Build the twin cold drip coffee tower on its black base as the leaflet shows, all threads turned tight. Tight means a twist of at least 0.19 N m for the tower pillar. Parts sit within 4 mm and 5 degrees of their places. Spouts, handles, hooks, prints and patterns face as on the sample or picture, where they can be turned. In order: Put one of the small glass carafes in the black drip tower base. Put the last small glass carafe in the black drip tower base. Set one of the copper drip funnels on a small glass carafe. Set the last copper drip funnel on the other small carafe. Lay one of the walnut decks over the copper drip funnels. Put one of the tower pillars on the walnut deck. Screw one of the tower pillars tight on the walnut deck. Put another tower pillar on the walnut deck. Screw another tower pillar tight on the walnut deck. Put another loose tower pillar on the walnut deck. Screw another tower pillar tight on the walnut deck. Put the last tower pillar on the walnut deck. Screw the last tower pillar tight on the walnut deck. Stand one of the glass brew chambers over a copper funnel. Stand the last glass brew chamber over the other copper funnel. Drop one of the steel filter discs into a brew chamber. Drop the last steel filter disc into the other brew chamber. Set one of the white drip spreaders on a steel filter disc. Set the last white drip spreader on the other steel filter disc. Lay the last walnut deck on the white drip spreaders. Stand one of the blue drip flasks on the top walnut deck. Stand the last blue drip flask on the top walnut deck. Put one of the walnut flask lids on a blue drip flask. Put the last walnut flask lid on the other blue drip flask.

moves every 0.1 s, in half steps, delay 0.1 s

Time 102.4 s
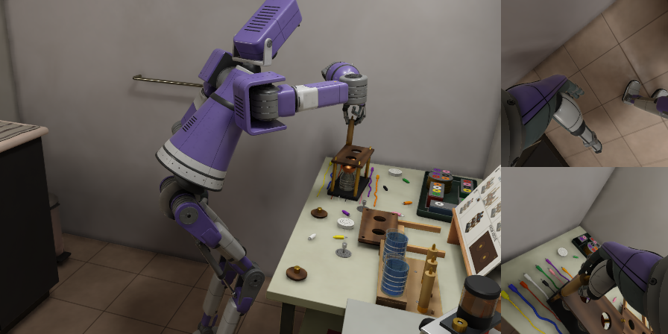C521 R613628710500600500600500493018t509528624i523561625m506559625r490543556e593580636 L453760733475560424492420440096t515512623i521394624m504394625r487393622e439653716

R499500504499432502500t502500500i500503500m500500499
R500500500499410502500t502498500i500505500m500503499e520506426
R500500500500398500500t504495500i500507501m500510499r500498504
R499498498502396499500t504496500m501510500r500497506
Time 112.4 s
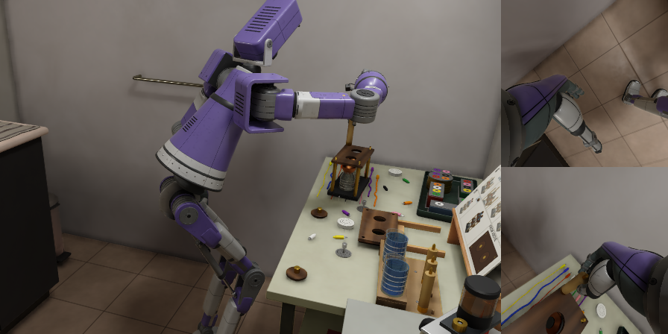C521 R614628710500600499505501600015t513530624i524563625m506557625r490542557e598588616 L453760733475560424492420440096t515512623i521394624m504394625r487393622e439653716

R495500505500604500500t506519495r500501499
R496500507500608500500
R496500509499606498500t508519495m499494498
R496500509501606498500
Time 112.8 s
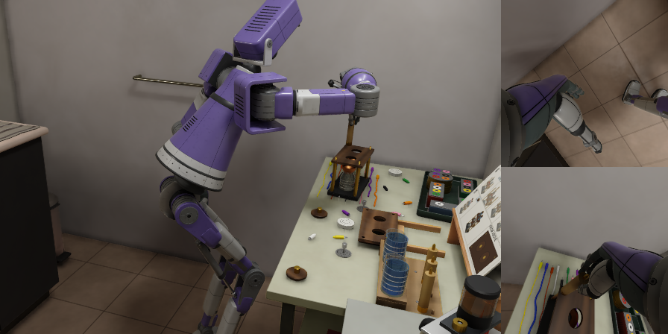C521 R614629710499600499569501572015t511530624i524562625m506558624r490543556e597584617 L453760733475560424492420440096t515512623i521394624m504394625r487393622e439653716

R499500511501604498500t510519494m500494498e480482588
R499500511499592498500e476480587
R499498511499572498500e477488575
R499498513499542498500t506519494m500493497e483494546
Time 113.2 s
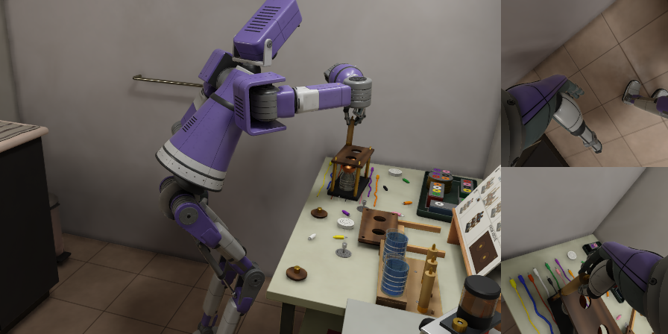C521 R613628710499600500600500509015t510530624i524562625m506558625r490543555e594581632 L453760733475560424492420440096t515512623i521394624m504394625r487393622e439653716

R501500512
hold
hold
R501498512500496500500t507516496i499493498m500494497
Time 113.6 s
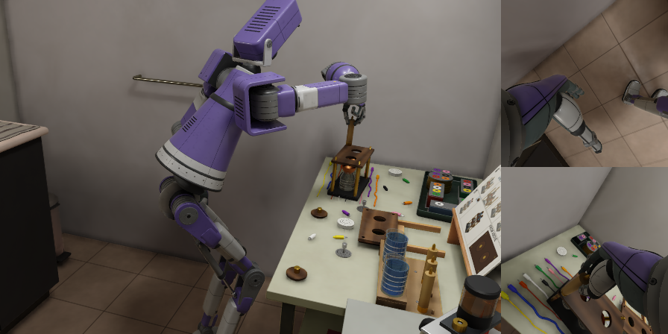C521 R613628710500600500600500491015t509530624i524562625m506558625r490543555e593580637 L453760733475560424492420440096t515512623i521394624m504394625r487393622e439653716

R501498512500490500500t503507499i500497499m500497499
R501498512502472499500t500499500i500501500m500501500
R501500510502452499500m500501500
R500500508500428500500t502499499i500503500m500501499
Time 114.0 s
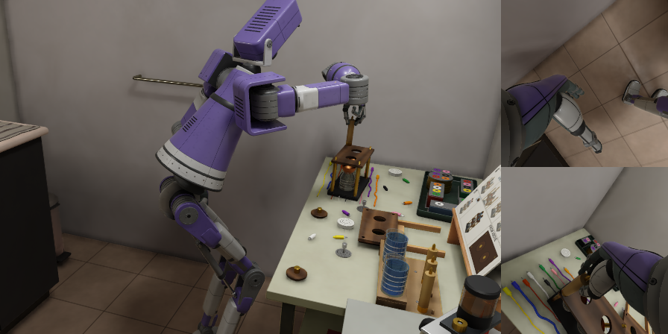C521 R613628710500600500600500504019t507528624i524562625m505561626r490543555e593580635 L453760733475560424492420440096t515512623i521394624m504394625r487393622e439653716

R501500504500408500500t502499500i500503500m500501499e518506429
R502498499500398500500t502498500i500505500m500503499r500500501
R502498499500396500500t504496500i500507500m501510500r500498505
R502500499500398500500t506496500i500505500m501508500r500497506
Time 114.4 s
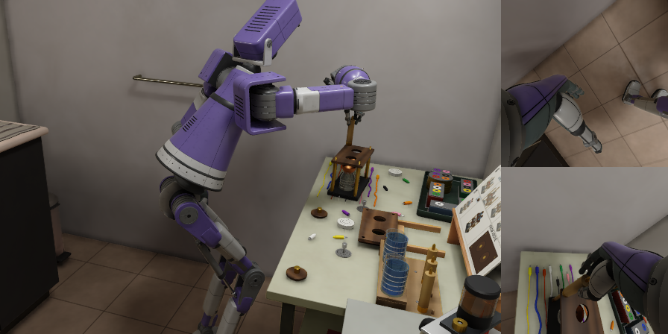C521 R613628711500600500577500564026t509525624i524566625m505564625r490543556e597582621 L453760733475560424492420440096t515512623i521394624m504394625r487393622e439653716

R502500499502398499500t505498500r500498507
R502498499502402501500t502500500m500501500r500499505
R504500499501400502500t501501500r500500504
R502500501500400500500
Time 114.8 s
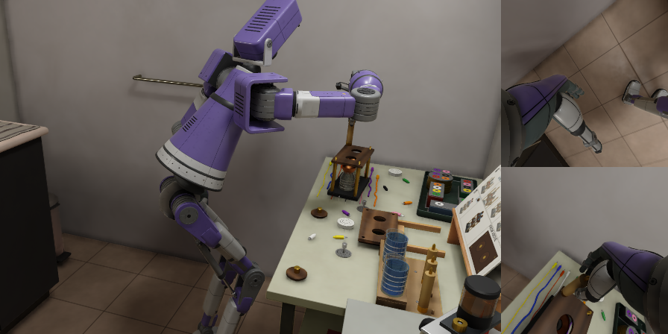C521 R613628711500600500516500599034t515522624i524570625m506571625r490540564e598588614 L453760733475560424492420440096t515512623i521394624m504394625r487393622e439653716

R501502502500398500500e491518565
R501500502500396500500t500501500
R501500502500396500500
R498500501500414500500
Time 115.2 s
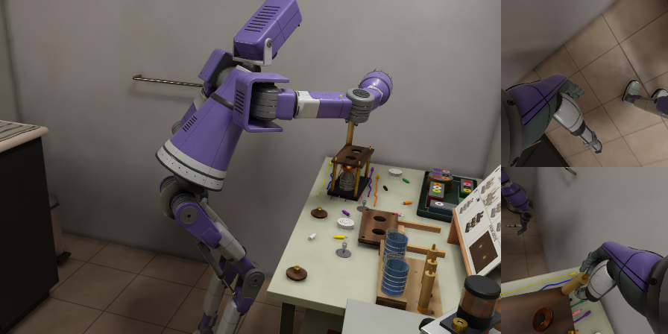C521 R614628711499600500454500589033t515523624i524570625m506571625r490540566e596592627 L453760733475560424492420440096t515512623i521394624m504394625r487393622e439652716

R498500501499432498500
R499500498499458498500
R499500498499482498500
hold
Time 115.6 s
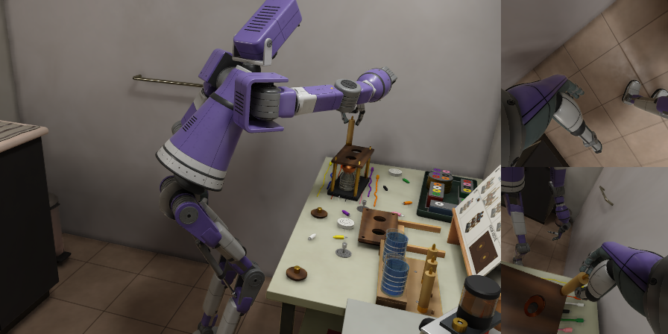C521 R613628711499600500417499556033t515523624i524570625m506571625r490540566e589588646 L453760733475560424492420440096t515512623i521394624m504394625r487393622e439653716

R502500499
hold
hold
hold
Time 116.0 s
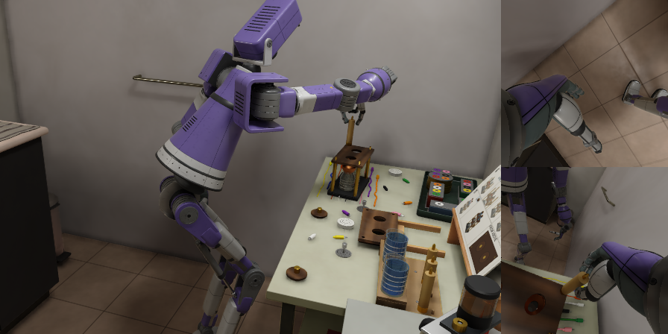C521 R613628711500600500416500555033t515523624i524570625m506571625r490540566e588588648 L453760733475560424492420440096t515512623i521394624m504394625r487393622e439653716

Rt500504500i500497500m500496500
hold
Rt500504500i500497500m500496500
Rt500504500i500497500m500496500
Ri500497500m500496500
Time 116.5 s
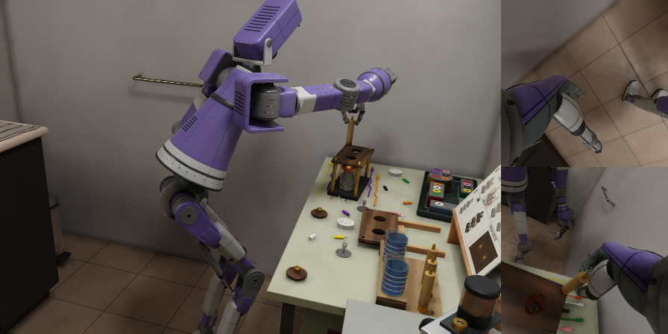C521 R613628711500600500417500555025t515527624i524567625m506567625r490540566e588588648 L453760733475560424492420440096t515512623i521394624m504394625r487393622e439653716

Rt500501500i500497500m500496500
Rt500498500i500496500m500496500
Ri500501500m500496500
Rt500499500m500496500
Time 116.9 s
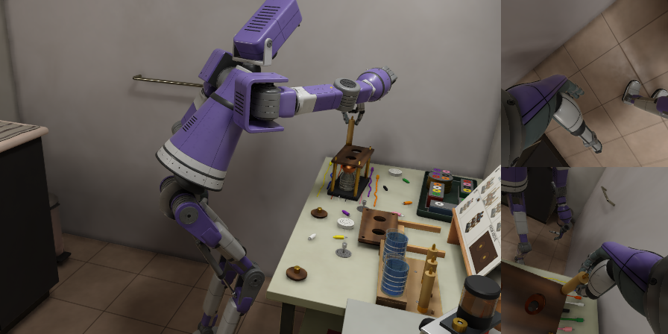C521 R613628711500600500417500555021t515528624i524565625m506562625r490540566e588588648 L453760733475560424492420440096t515512623i521394624m504394625r487393622e439653716

Rm500496500
Rm500498500
Rt500505499i500498500m500499499
Rt501510498i499496499m500497498r500500498
Rt501512497i499494499m500496498r500500497
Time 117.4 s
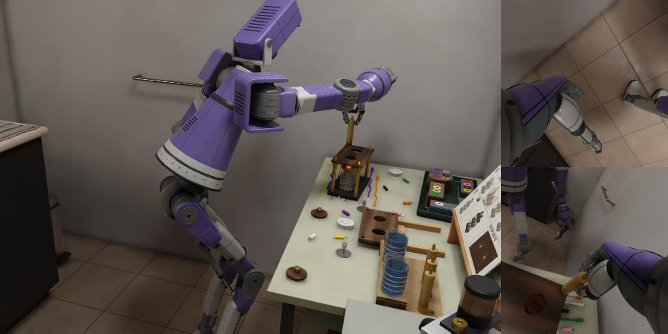C521 R613628711500600500417500555019t515528624i524565625m506559625r490540566e588588648 L453760733475560424492420440096t515512623i521394624m504394625r487393622e439653716

Rt501507498i500497499m500497498r500500497
Rt501507498i500496499m500496498r500500497
R500500500500514500500r500500497
R500500500500536500500m500496499r500500497
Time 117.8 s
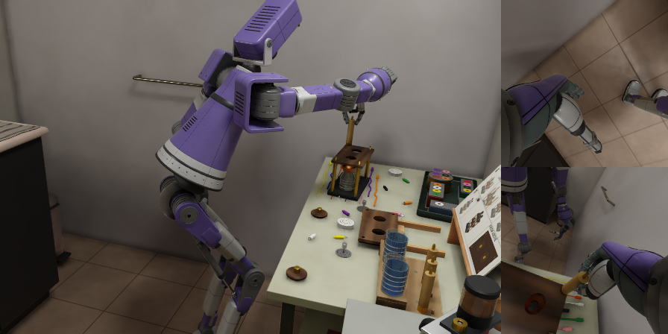C521 R614628711500600500417500556017t515529624i524564625m506558624r490540562e588588648 L453760733475560424492420440096t515512623i521394624m504394625r487393622e439653716

R499500498500562500500m500497499r500501497e541520400
R499500498500584500500t501509498r500501497
R499500498500598500500t502510498i499495499m500496499
R498500501502604499500t503512498r500501498e520486404
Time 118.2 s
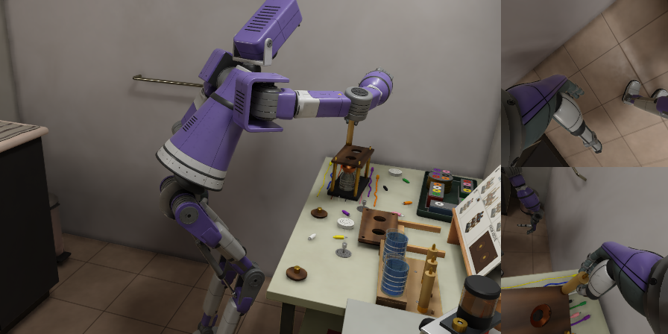C521 R614629711500600499445501583016t514530624i524564625m506557624r490541558e595591630 L453760733475559424492420440096t515512623i521394624m504394625r487393622e439652716

R496500501502604499500t503512497
R496500501502602501500r500501499
R495500503502600501500t504512497r500501499e501480479
R495500505502604499500
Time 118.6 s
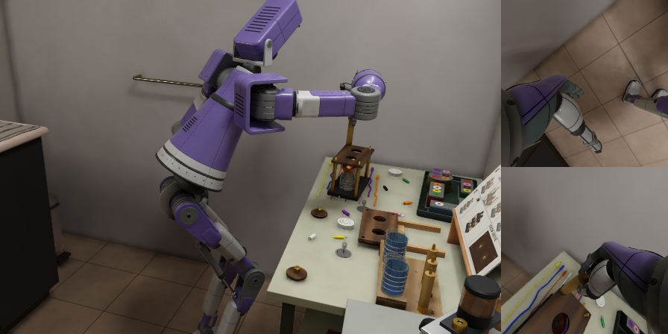C521 R614629710500600499523501597016t512529624i524563625m506557625r490542556e598587615 L453760733475560424492420440096t515512623i521394624m504394625r487393622e439653716

R495500505502606499500t506513497
R496500507500604500500
R496500509500606500500
R496500509499608498500t508513497
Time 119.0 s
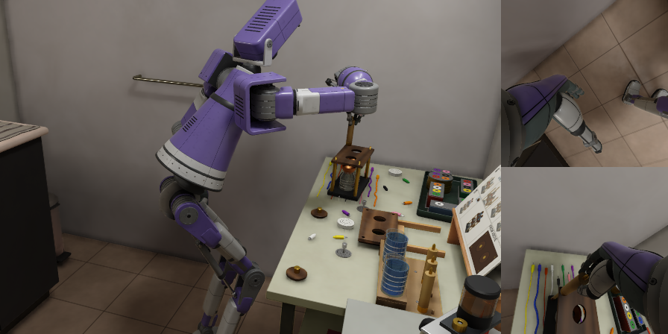C521 R614629710499600500582501557016t511529624i524562625m506557625r490543556e597583618 L453760733475560424492420440096t515512623i521394624m504394625r487393622e439653716

R497500511499600498500e476482589
R497500511499576498500e477482575
R499500511499550498500t505513497m500496498
R499500513499524498500
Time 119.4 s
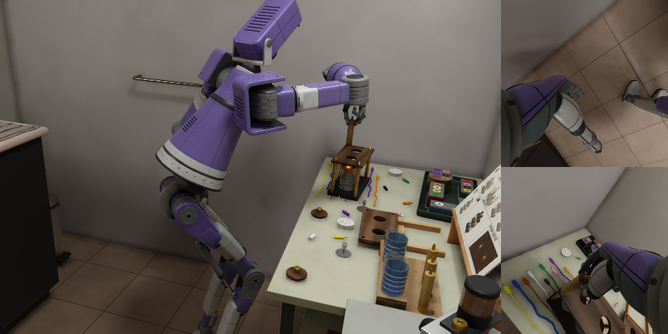C521 R613629709500600500600500497016t511529624i524562625m506558625r490543556e594580634 L453760733475560424492420440096t515512623i521394624m504394625r487393622e439652716

hold
hold
R501500510502496499500t506510498
R501500510502490499500t502504499i500499499m500498499
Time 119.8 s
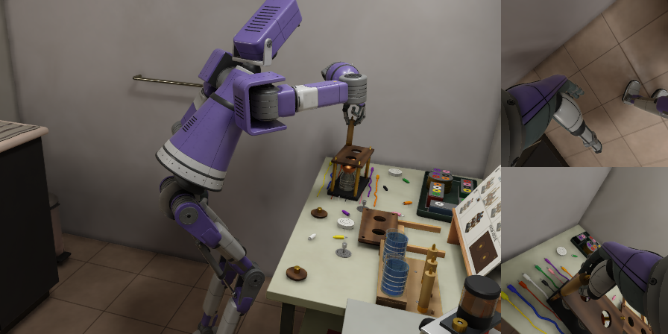C521 R613629710500600500600500491016t509529624i524562625m506558625r490543556e592580637 L453760733475560424492420440096t515512623i521394624m504394625r487393622e439653716

R501500510500472500500t500499500i500501500m500501500
R501500510500454500500t500499500i500502500m500501500
R500500506500438500500t501499500i500503501m500501500
R501500502500432500500t502499500i500503500m500501499
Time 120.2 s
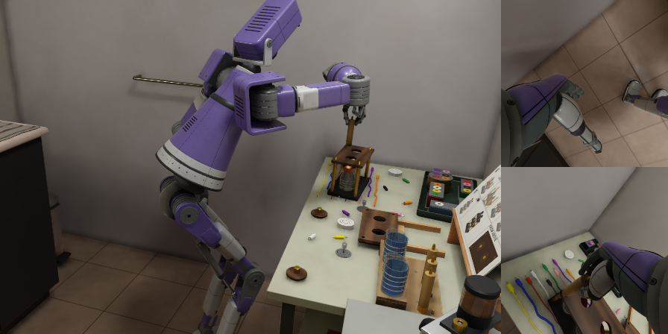C521 R613629711500600500599500514021t507526624i524563625m506561626r490543556e594580633 L453760733475560424492420440096t515512623i521394624m504394625r487393622e439653716

R500500500500434500500t502497500i500505500m500505499r500500501e512500445
R502498499500446500500t504495500i500506500m500510499r500499505
R502498499500468500500t506496500i500504501m500508500r500497506
Rt504499500r500498507
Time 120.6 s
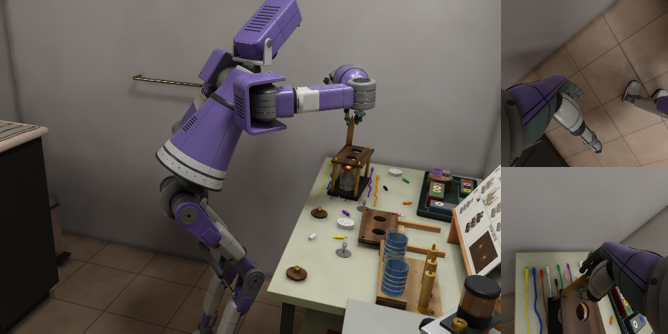C521 R614628711500600500584500554032t511522624i524569625m506569625r490542559e596581622 L453760733475560424492420440096t515512623i521394624m504394625r487393622e439652716

Rt502501500r500499505
R500500500500500500500t501502500r500500504
hold
Rt501503500i500497500m500498500
Rt500504500i500494500m500496500
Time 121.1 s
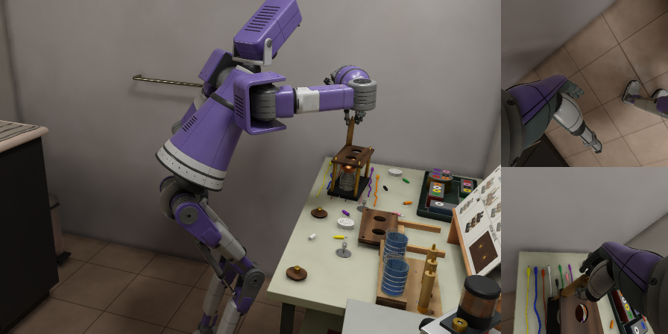C521 R614628711500600500583500555033t515523624i524570626m506571625r490540566e597581621 L453760733475560424492420440096t515512623i521394624m504394625r487393622e439653716

Rt500504500i500494500m500496500
Rt500499500i500494500m500496500
Ri500494500m500496500
Ri500494500m500496500
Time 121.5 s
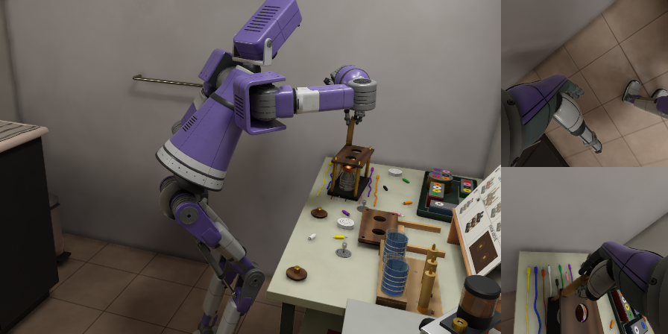C521 R613628711500600500583500555026t515525624i524564626m506567625r490540566e597581621 L453760733475560424492420440096t515512623i521394624m504394625r487393622e439653716

Ri500494499m500496500
Ri500493499m500496500
Ri500499499m500496500
Rm500496500
Rm500495500
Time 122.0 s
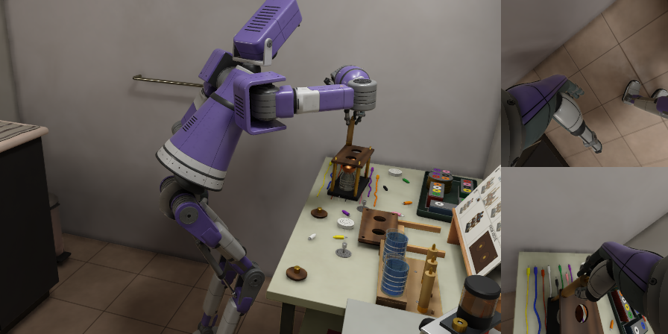C521 R614628711500600500583500555021t515523624i524557626m506560625r490540566e597581621 L453760733475560424492420440096t515512623i521394624m504394625r487393622e439653716

Rt501507499i499496499m500498499
Rt502519496i498491497m500493496r500500498
Rt503529491i497486495m499488493r500500497
Ri497486495r500500497
Rt502520494i498489496m499491496r500500497
R502500499500504500500r500500497
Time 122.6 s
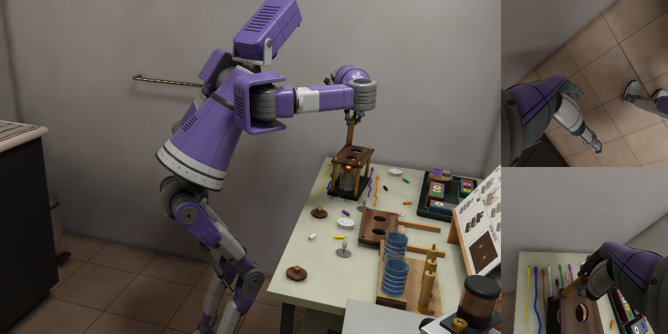C521 R613629711500600500583500555017t515526624i524557625m506558625r490540563e597581621 L453760733475560424492420440096t515512623i521394624m504394625r487393622e439653716

R500500500500520500500r500500497
R500500500500542500500r500501497
R500500500500564500500
R500500500500574500500t502520494r500501497
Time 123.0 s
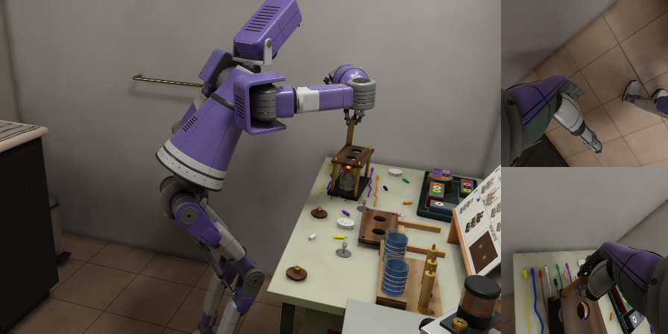C521 R614629711500600500591500542017t515526624i524557625m506559625r490541559e596581624 L453760733475560424492420440096t515512623i521394624m504394625r487393622e439653716

R498500501500570500500t502522493i497488495m500490495e482492563
R498500501500558500500t503525492i497487495m500489495r500501498
R498500501500534500500t505527490i497486494m500487493
Rt507528490i496485494m499485493r500501499
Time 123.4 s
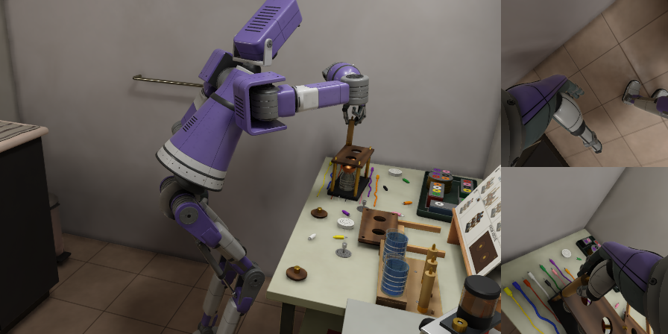C521 R614629711500600500600500496016t512527624i524556625m506559625r490542556e593580636 L453760733475560424492420440096t515512623i521394624m504394625r487393622e439653716

R498500501500502500500i496486494
Rt508528490
R498500501
Rt506521494i498488495m500488495
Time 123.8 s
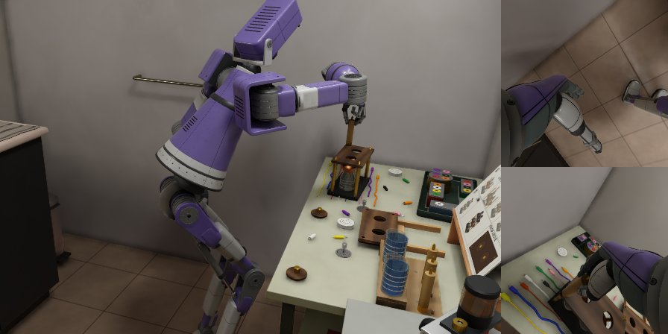C521 R614629711500600501600500491016t512527624i523556625m506560625r490543555e592580637 L453760733475560424492420440096t515512623i521394624m504394625r487393622e439653716

R498500501500496500500t502507499i499496499m500496499
R498500501500490500500t500499500i500501500m500501500
R499500502500472500500t500499500i499501500
R499502502498452501500t500498500i499501500m500502500
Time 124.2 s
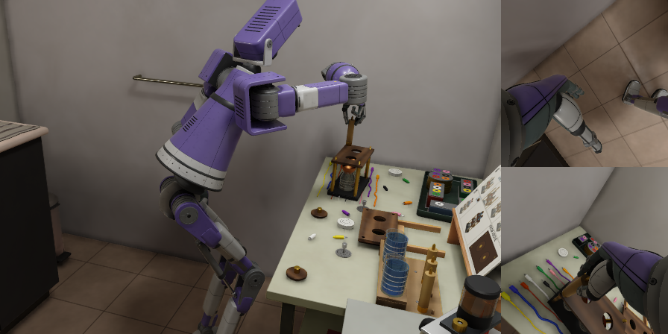C521 R614628711501600500600499492018t512526624i524557626m506560626r490543555e593580636 L453760733475560424492420440096t515512623i521394624m504394625r487393622e439653716

R500500500499424502500t500498500i500502500m500502500e518500437
R500500500501402502500t500495499i500507499m500506499r500499502
R499500498502390501500t502495500i500512499m500508499r500499505
R500500500502390499500t502498500i500510500r500498507e512520428
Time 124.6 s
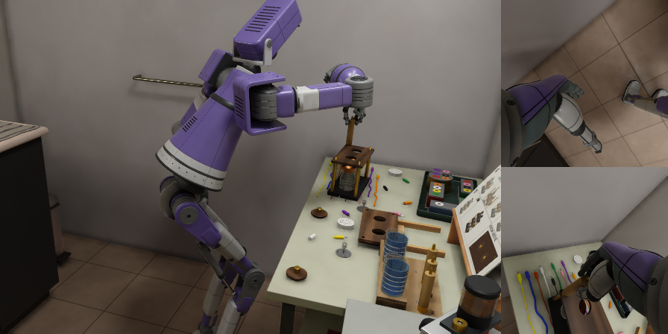C521 R613629711500600499591501542025t512523624i523561625m506564625r490543556e596581625 L453760733475560424492420440096t515512623i521394624m504394625r487393622e439653716

R502498499502412499500t502501501r500498506
R502498501502436499500t501503500r500499505
R502500499502464501500t501502500
Rr500500502
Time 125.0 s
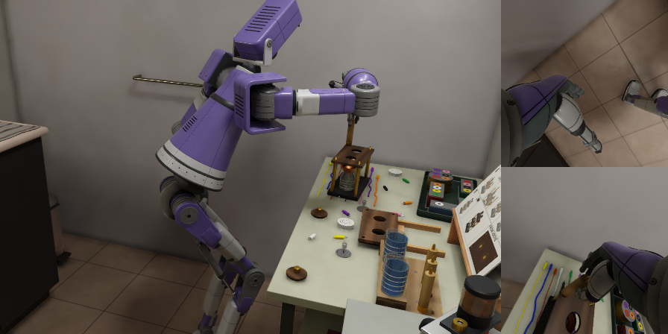C521 R613629711500600500548500588034t514522624i523571625m506571625r490540564e598585615 L453760733475560424492420440096t515512623i521394624m504394625r487393622e439653716

R500500500500498500500
Rr500500501
Rt501502500i500497500m500498500
Rt501504500i500495500m500496500
